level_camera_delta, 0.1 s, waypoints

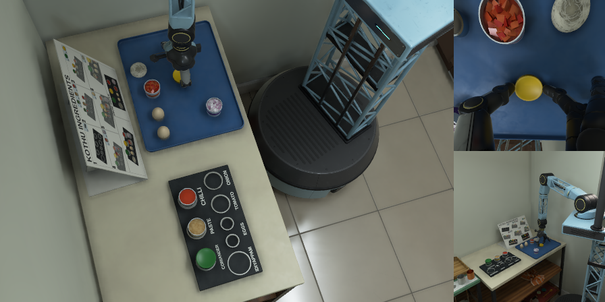R -66 1674 929, -3 100 -1, -28 0 96, 55, tips 0 -41 176, 30 119 162, 0 37 178, -30 119 162. Camera 1702, 5 93 36, 100 -6 0

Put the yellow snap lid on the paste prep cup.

R500494499500500500485t500504499i500494504m500495499r500494504
